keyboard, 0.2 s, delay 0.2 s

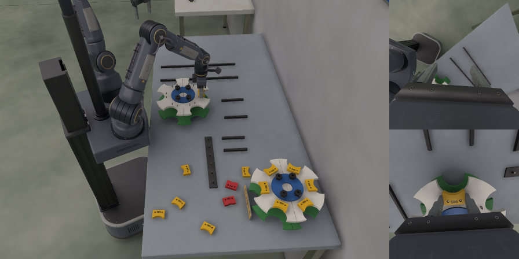R 21 1079 1252, -1 100 0, 4 0 -100, 50. L -292 814 1607, 0 100 0, 65 0 76, 81. Base. Camera 2036, -1 74 67, 100 1 0

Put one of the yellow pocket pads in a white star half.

R> a1 f5 x12 L> a1
